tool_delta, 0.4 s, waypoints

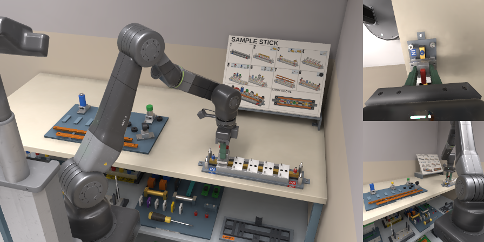R 145 861 1129, 0 100 0, 27 0 96, 29. Base. Camera 933, -1 54 84, 100 1 0

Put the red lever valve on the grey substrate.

R500500514500500500489 B500500500
